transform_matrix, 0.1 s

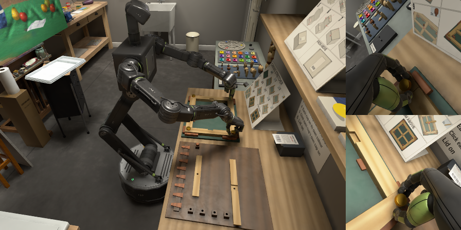R 614 -183 49, 0 1 -100, 85 53 0, 31, tips 15 24 124, 23 70 125, 6 70 125, -10 40 66, -21 39 59. L 609 173 51, -1 0 -100, -19 -98 0, 26, tips 15 -30 123, 24 -70 126, 6 -71 125, -10 -42 56, -22 -42 51. Base. Camera 470 -1186 926, -16 77 -61, 98 18 -3
right matrix: -0.530 0.848 -0.001 0.614 0.848 0.530 0.007 -0.183 0.007 0.003 -1.000 0.049; gripper: 0.031; thumb: 0.015 0.024 0.124; index: 0.023 0.070 0.125; middle: 0.006 0.070 0.125; ring: -0.010 0.040 0.066; little: -0.021 0.039 0.059
left matrix: 0.982 -0.190 -0.006 0.609 -0.190 -0.982 -0.004 0.173 -0.005 0.005 -1.000 0.051; gripper: 0.026; thumb: 0.015 -0.030 0.123; index: 0.024 -0.070 0.126; middle: 0.006 -0.071 0.125; ring: -0.010 -0.042 0.056; little: -0.022 -0.042 0.051
base: 0.000 0.000 0.000

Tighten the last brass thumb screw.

right matrix: -0.531 0.848 -0.001 0.614 0.848 0.531 0.007 -0.183 0.007 0.003 -1.000 0.049; gripper: 0.029; thumb: 0.015 0.026 0.124; index: 0.023 0.067 0.125; middle: 0.006 0.068 0.125
left gripper: 0.027; thumb: 0.015 -0.028 0.125; index: 0.024 -0.067 0.126; middle: 0.006 -0.068 0.125; ring: -0.010 -0.040 0.064; little: -0.021 -0.040 0.058
